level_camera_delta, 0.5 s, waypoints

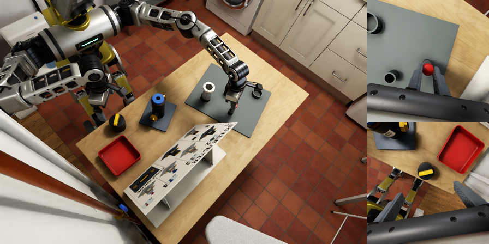R -216 761 428, 0 100 0, -9 0 -100, 108. L 308 868 518, 21 97 -11, -47 0 -88, 22. Base. Camera 1819, 8 90 43, 100 -9 0

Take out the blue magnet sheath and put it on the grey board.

R500500500 L500494500500500500522 B499500500
